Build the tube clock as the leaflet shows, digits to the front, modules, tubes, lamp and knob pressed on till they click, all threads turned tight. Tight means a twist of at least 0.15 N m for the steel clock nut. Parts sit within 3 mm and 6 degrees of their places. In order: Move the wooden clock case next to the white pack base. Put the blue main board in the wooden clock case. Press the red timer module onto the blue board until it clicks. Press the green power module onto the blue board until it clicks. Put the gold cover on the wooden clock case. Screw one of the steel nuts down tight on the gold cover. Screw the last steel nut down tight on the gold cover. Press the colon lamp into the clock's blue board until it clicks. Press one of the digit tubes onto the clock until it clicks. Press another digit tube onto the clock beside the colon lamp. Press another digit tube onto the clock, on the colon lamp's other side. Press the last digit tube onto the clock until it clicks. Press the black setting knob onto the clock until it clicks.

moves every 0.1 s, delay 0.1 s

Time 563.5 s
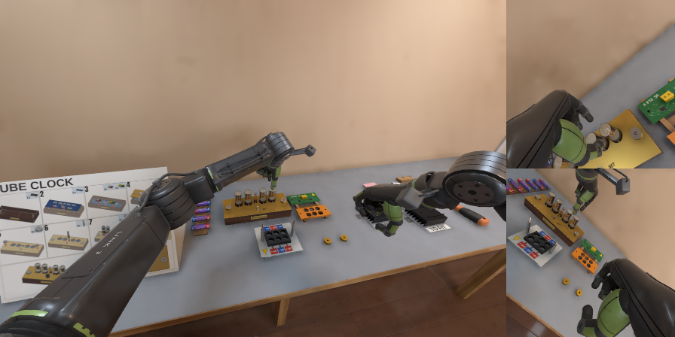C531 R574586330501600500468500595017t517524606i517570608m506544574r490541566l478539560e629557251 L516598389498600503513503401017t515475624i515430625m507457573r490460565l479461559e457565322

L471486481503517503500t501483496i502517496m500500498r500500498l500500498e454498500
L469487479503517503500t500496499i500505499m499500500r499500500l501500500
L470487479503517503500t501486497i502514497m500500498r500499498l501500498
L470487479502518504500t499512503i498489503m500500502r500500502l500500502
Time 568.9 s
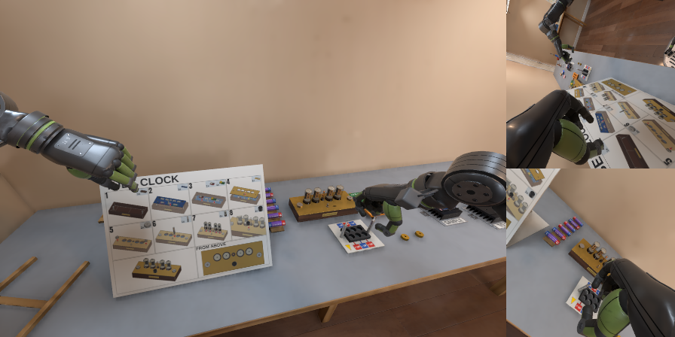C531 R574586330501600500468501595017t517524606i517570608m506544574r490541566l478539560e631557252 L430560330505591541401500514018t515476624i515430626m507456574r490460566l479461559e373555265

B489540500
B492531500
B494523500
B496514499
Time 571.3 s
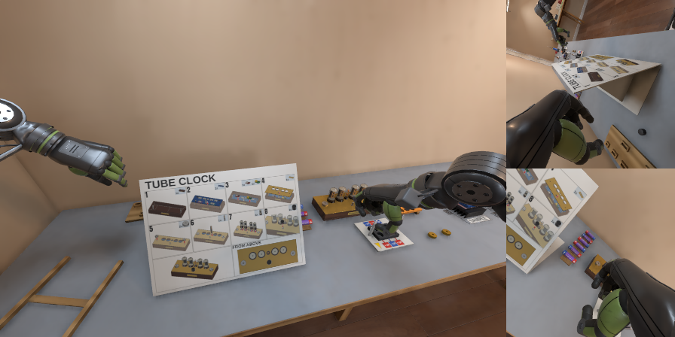C531 R574586330501600500468501595017t517524606i517570608m506544574r490541566l478539560e630557251 L409573350505591542401499514018t515476624i515430626m507456574r490460566l479461559e375558270

L506548503
L507548502
L508548501
L509546501
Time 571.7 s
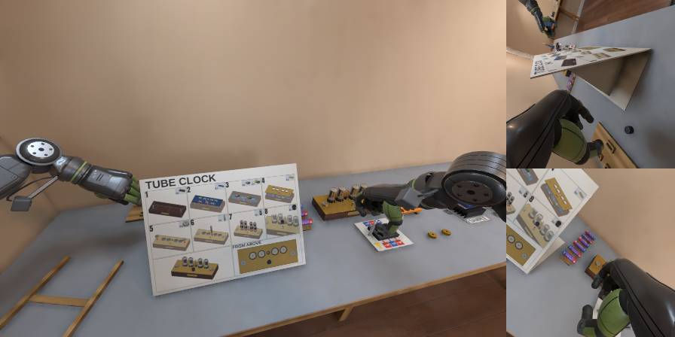C531 R574586330501600500468501595017t517524606i517570608m506544574r490541566l478539560e630557252 L411595353505591542401499514018t515476624i515430626m507456574r490460566l479461559e374559268

L508538501
L507529500
L504515499
hold
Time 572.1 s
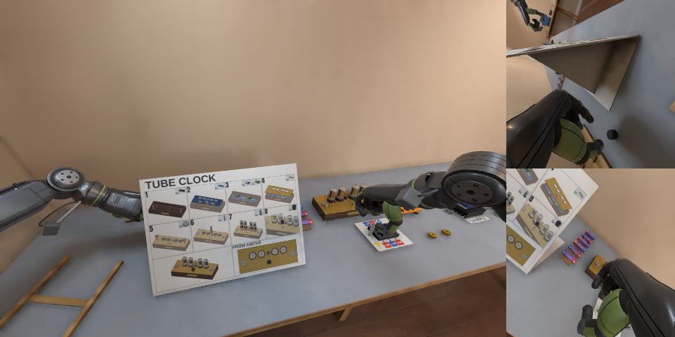C531 R574586330501600500468501595017t517524606i517570608m506544574r490541566l478539560e630557252 L414613354505591542401499514018t515476624i515430626m507456574r490460566l479461559e374561268

L501498499
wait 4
L501498499
hold
hold
L500498499
hold
L501505502
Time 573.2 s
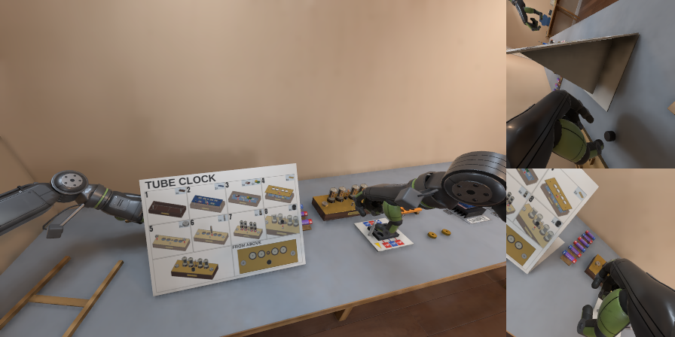C531 R574586330501600500468501595017t517524606i517570608m506544574r490541566l478539560e630557252 L414614354505591542401499514018t515476624i515430626m507456574r490460566l479461559e374561269

L502517508
L503524511
L502522511500499500500
L501518508
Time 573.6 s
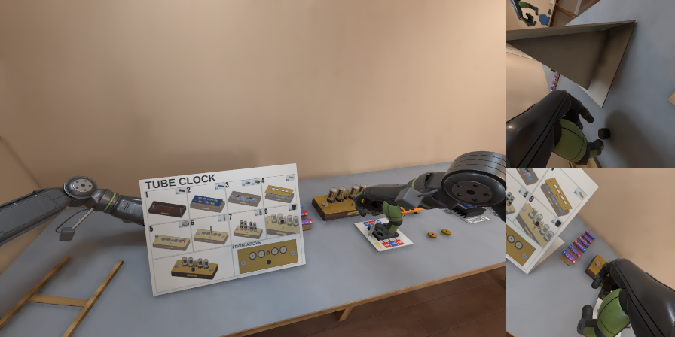C531 R574586330501600500468501595017t517524606i517570608m506544574r490541566l478539560e630557252 L415622358505591542401499514018t515476624i515430626m507456574r490460566l479461559e376565272

L501513505e503503506
L502508503
L501502501501500500500
hold
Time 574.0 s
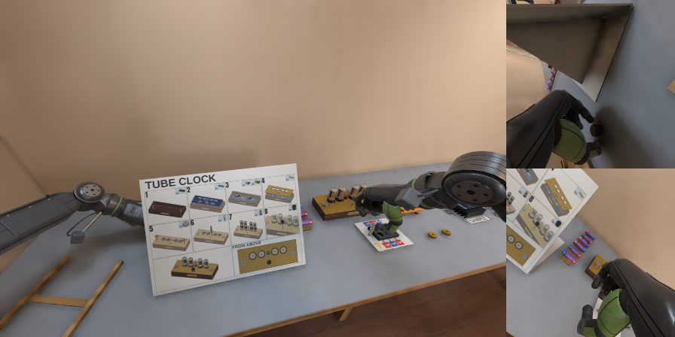C531 R574586330501600500468501595017t517524606i517570608m506544574r490541566l478539560e630557252 L415627361505591542401499513018t515476624i515430626m507456574r490460566l479461559e377567275

hold
Lt500495500i500506500
hold
Lt500495500i500507500
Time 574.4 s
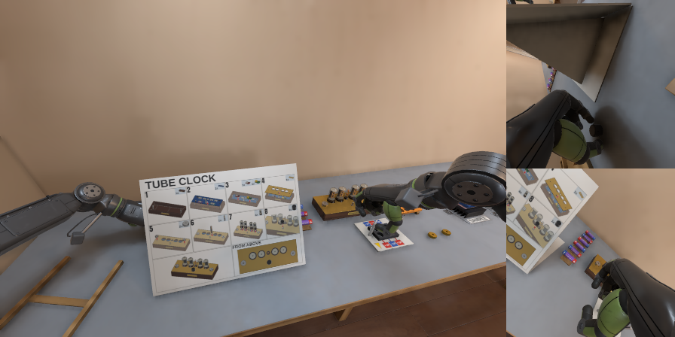C531 R574586330501600500468501595017t517524606i517570608m506544574r490541566l478539560e630557252 L415627360505590542401499513015t515474624i515432626m507456574r490460566l479461559e377567275

Lt500495500i501507500
Lt500496500i501506500
Lt500496500i501507500
Lt500497499i500505498
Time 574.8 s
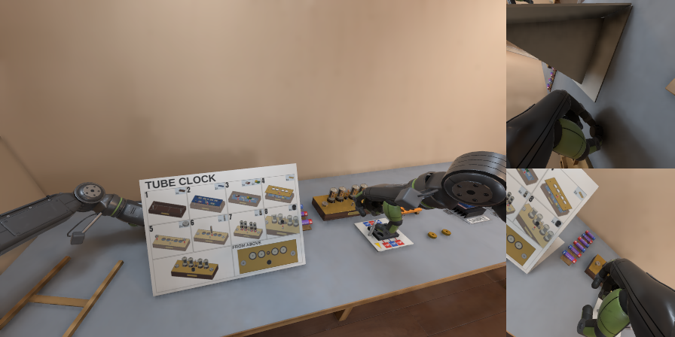C531 R574586330501600500468501595017t517524606i517570608m506544574r490541566l478539560e630557252 L415627360505590542401499513008t515470625i516439626m507456574r490460566l479461559e377567275

Lt501492498i501509497m500500497r500500497l500499498
Lt501491497l501500497
Lt501488497i501509497m500500497r500500497
Lt501489497m500500497r500500497l501499498
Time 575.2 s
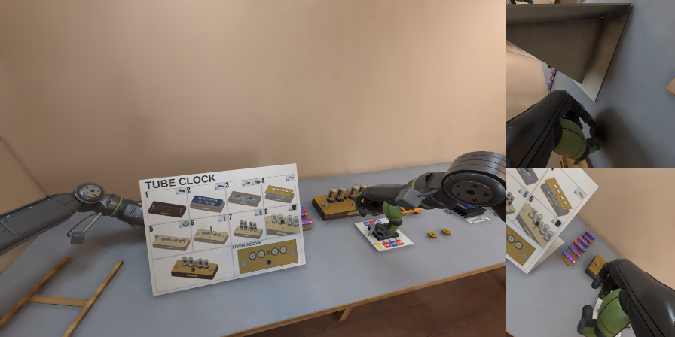C531 R574586330501600500468501595017t517524606i517570608m506544574r490541566l478539560e630557252 L415627360505590542401499513007t515470624i516440626m507456572r490460563l479461557e377567275

Lm500500497r500500497l501500498
Lm500500497l500500498
L500495500m500500497r500500497l500500498
L500487500
L501485499m500500497r500499497l500499498
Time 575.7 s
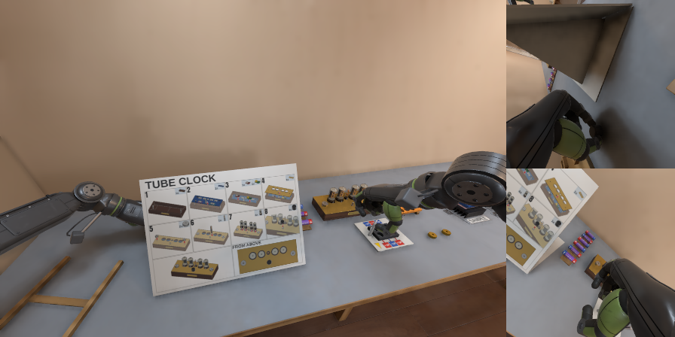C531 R574586330501600500468501595017t517524606i517570608m506544574r490541566l478539560e630557252 L415626361505590542401499513007t515470624i516440626m507456568r490460560l479460554e377567275

hold
Lm500500497l500499498
hold
Lt501490498m500499498r499499499
L500490497
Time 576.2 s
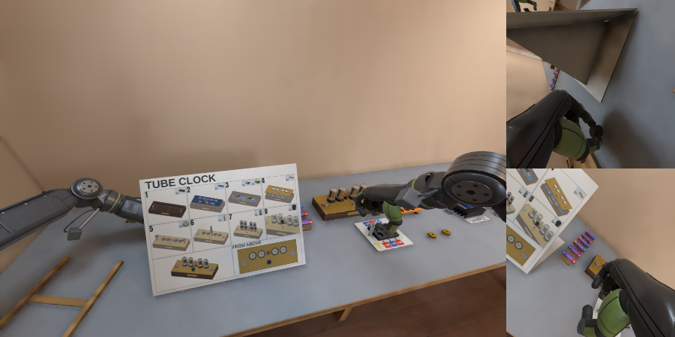C531 R574586330501600500468501595017t517524606i517570608m506544574r490541566l478539560e630557252 L415623361505590542401499513007t515470624i516440626m507456564r490459557l478459552e377566275

L499474492
L499460491500498499500m500500499r500498499l500499499
L500452494500496499500
L501447498500496500500
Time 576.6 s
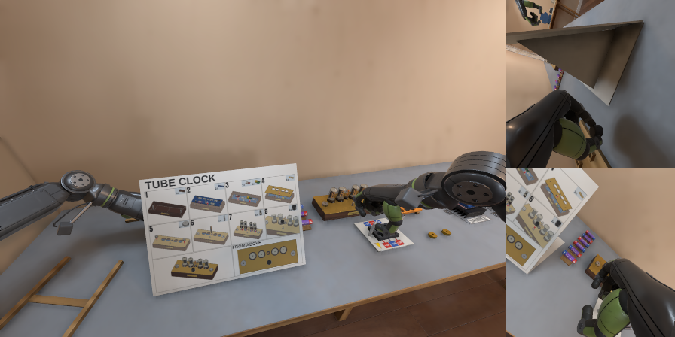C531 R574586330501600500468501595017t517524606i517570608m506544574r490541566l478539560e630557251 L415614358505590542401500512007t515470625i516440626m507455563r490458556l478459551e375563272

L501446500500496500500
L502446500499495500500
L505447500499495500500
L513450503500494500500
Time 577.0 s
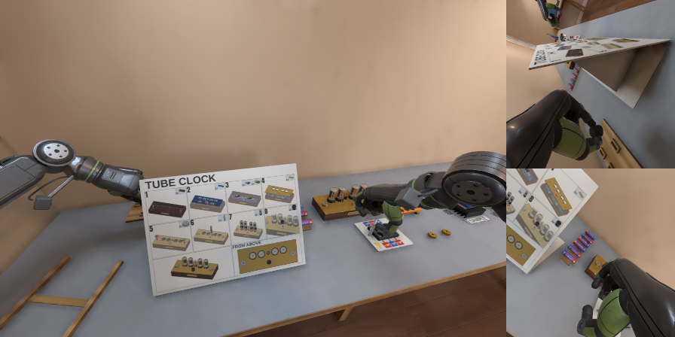C531 R574586330501600500468501595017t517524606i517570608m506544574r490541566l478539560e630557252 L415591358502591542400500505007t515470625i516440626m507455563r490457556l478458551e375560272

L523455506500493499500
L534463509500493499500e512497526
L542471512500492500500e515496529
L547478513500492500500e517497530
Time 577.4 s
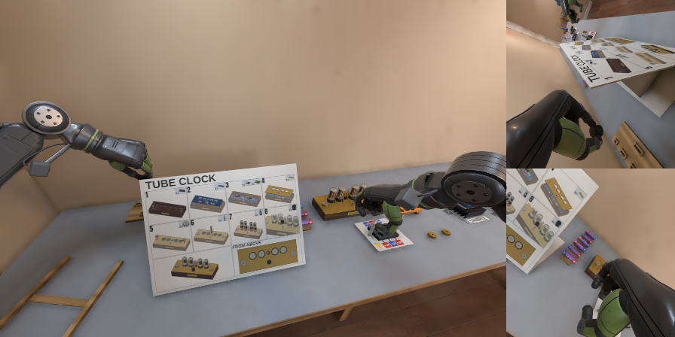C531 R574587330501600500468501595017t517524606i517570608m506544574r490541566l478539560e630557252 L424572361499591542400501495007t515470625i516440626m507455563r490457556l478458551e379560281

L547481512500493500500e521497532
L543482511500493499500e522495528
L534486509500494499500e519494523
L522491505e513496515
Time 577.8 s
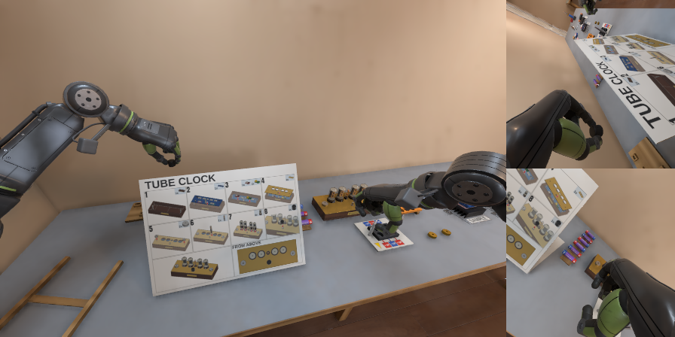C531 R574586330501600500468501595017t517524606i517570608m506544574r490541566l478539560e630557251 L443563367494591541401501484007t515470625i516440626m507455563r490457556l478458551e388558294

L509496501501499500500e504498504
L501498499
hold
hold
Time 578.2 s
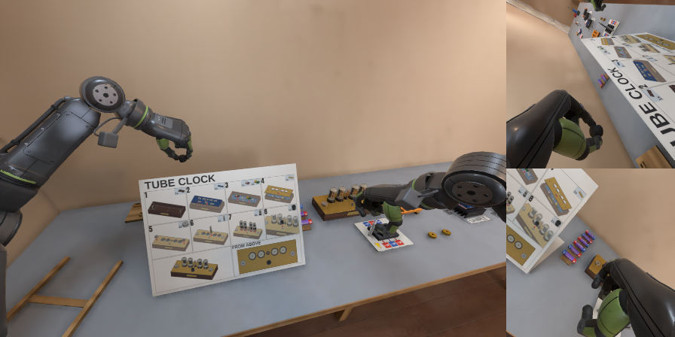C531 R574586330501600500468501595017t517524606i517570608m506544574r490541566l478539560e630557251 L449561369493591541402501481007t515470625i516440626m507455563r490457556l478458551e391556297

hold
hold
L500500499
hold
hold
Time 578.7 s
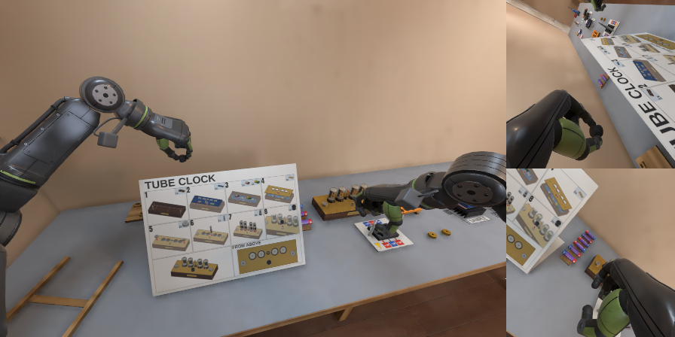C531 R574586330501600500468501595017t517524606i517570608m506544574r490541566l478539560e630557251 L449561369493591541402502481007t515470625i516440626m507455563r490457556l478458551e391557297

hold
Lt502490497 B501498500
B502493500
L501499499 B505486500
B508477500
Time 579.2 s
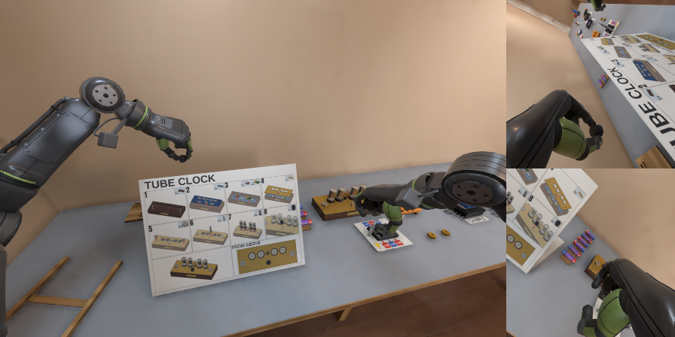C531 R574586330501600500468501595017t517524606i517570608m506544574r490541566l478539560e631557251 L449562369494591542402502481007t516470625i516440626m507455563r490457556l478458551e392557297

B511470500
B513463500
B516457500
B518451500
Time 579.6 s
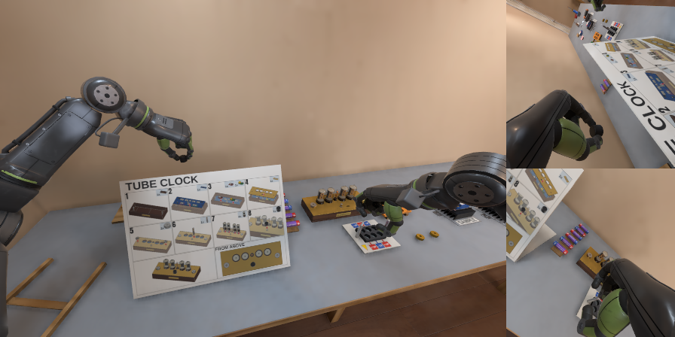C531 R575586330501600500468501595017t517524606i517570608m506544574r490541566l478539560e631557251 L450562369494591542402502481007t516470624i516440626m507455563r490457556l478458551e392557298

B519447500
B520443501
B522439501
B523436500
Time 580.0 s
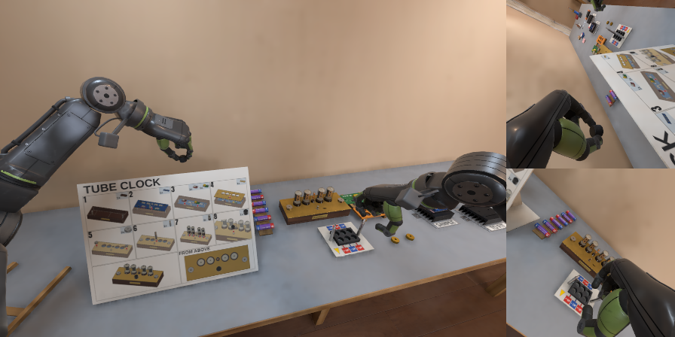C531 R574586330501600500468501595017t517524606i517570608m506544574r490541566l478539560e630557251 L449562369493591541402502481007t516470624i516440626m507455563r490457556l478458551e391557297

B523435500
B523434500
B524434500
B523436500
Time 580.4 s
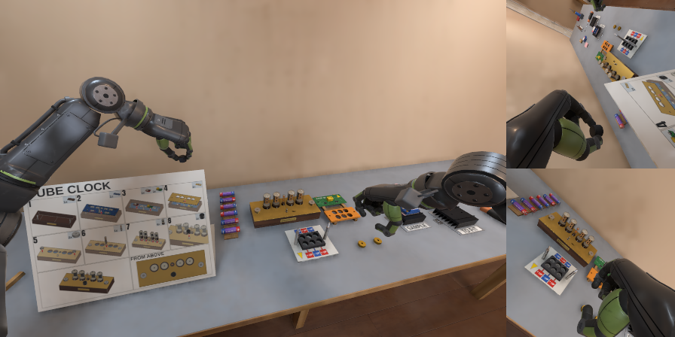C531 R574586330501600500468501595017t517524606i517570608m506544574r490541566l478539560e630557251 L449562369493591541402502481007t516470624i516440626m507455563r490457556l478458551e391557297

B522438500
B521441500
B520444500
B519449500
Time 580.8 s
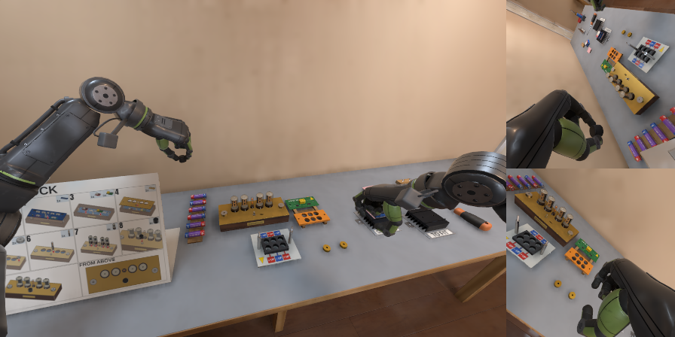C531 R574586330501600500468501595017t517524606i517570608m506544574r490541566l478539560e629557251 L449561369493591541402501481007t516470624i516440626m507455563r490457556l478458551e390557297

B517454500
B514460500
B512467501
B510474501
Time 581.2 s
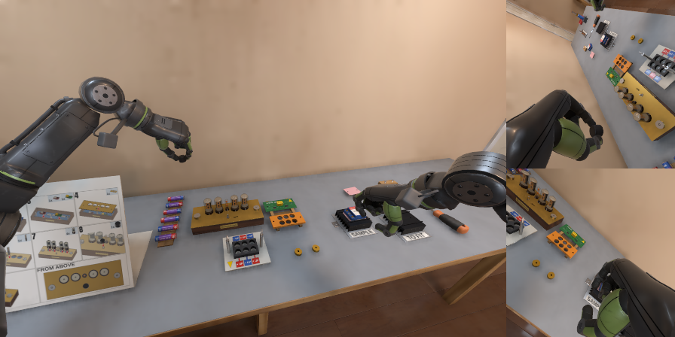C531 R574587330500600500468501595017t517524606i517570608m506544574r490541566l478539560e629557251 L449561369493591541402501481007t516470624i516440626m507455563r490457556l478458551e390557297

B507481500
B504488499
hold
hold
